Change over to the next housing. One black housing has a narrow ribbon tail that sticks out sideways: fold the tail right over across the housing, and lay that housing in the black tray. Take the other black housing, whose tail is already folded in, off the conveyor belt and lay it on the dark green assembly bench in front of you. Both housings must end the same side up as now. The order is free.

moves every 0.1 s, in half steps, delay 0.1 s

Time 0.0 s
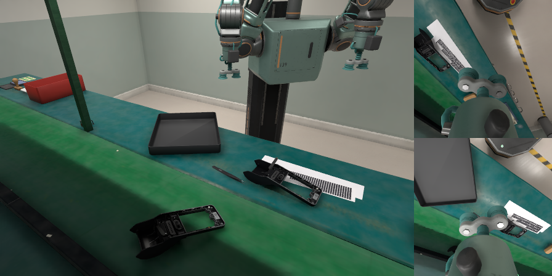C531 R515563458499600499598501521040e560469506 L608552435500600500598500522040e644485500

hold
R507504490500506500500
R514510478500514500500
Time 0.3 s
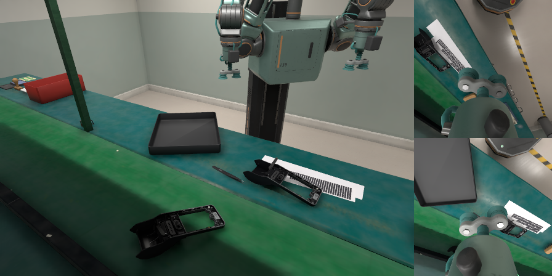C531 R515563458499600499598501521040e560469506 L608552435500600500598500522040e644485500

R524518462500522500500 L500500500
R536524448500530500500
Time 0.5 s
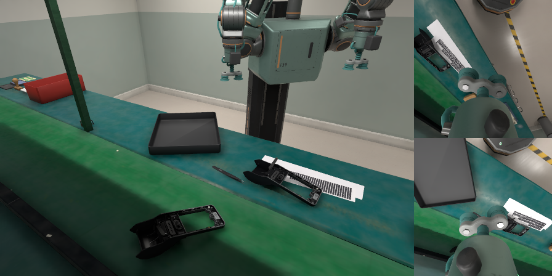C531 R517564455499600500599501514040e560469504 L608552435500600500598500522040e644485500

R542528440500536500500
R543528438500536500500
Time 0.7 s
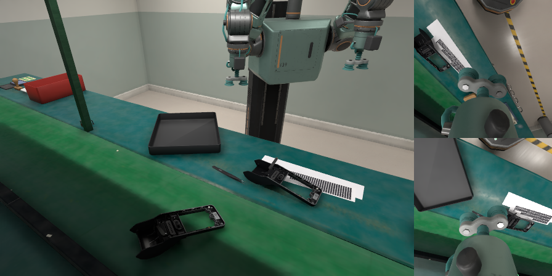C531 R521567448499600500600501502040e560471501 L608552435500600500598500522040e644485500

R542528440500536500500
R539528440499538499500
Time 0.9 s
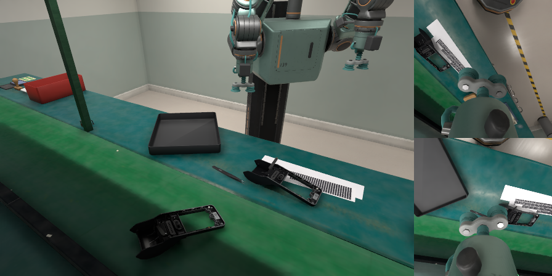C531 R526570441499600500599501488040e560473497 L608552435500600500598500522040e644485500

R540528438499538499500
R542528437500536500500
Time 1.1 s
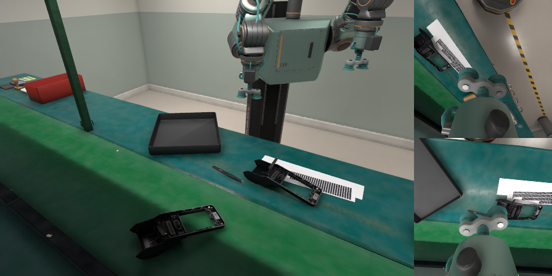C531 R531574435500600500597501474040e559475492 L608552435500600500598500522040e644485500

R540528438500536500500
R542528440497536500500
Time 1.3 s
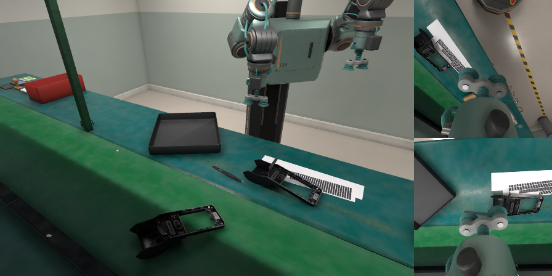C531 R535577428499600501592501461040e558477488 L608552435500600500598500522040e644485500

R536524448497532500500
R529518458499526499500
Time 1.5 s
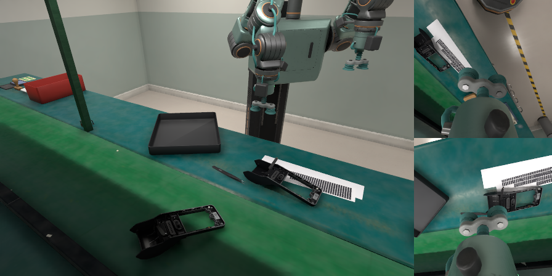C531 R540580421500600500586501449040e557480483 L608552435500600500598500522040e644485500

R517512475500516500500
R507506490
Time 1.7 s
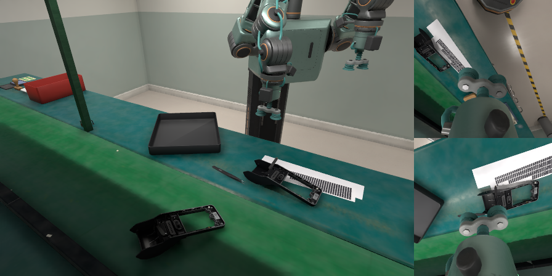C531 R543581417500600501581500442040e555483480 L608552435500600500598500522040e644485500

R501500499
hold
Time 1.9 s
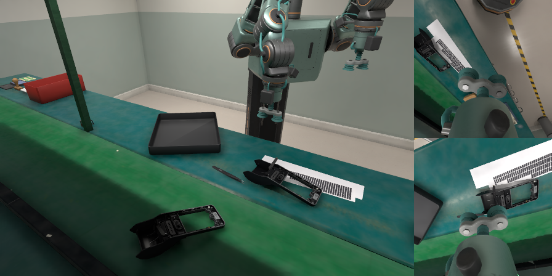C531 R543582417500600501581501441040e555484479 L608552435500600500598500522040e644485500

hold
hold
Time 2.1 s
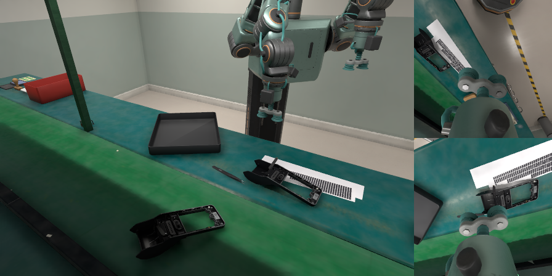C531 R543582417500600501581501441040e555483479 L608552435500600500598500522040e644485500

hold
R500510500e506512500 L500510500e500510500
R500526500e506528500 L500526500e500526500
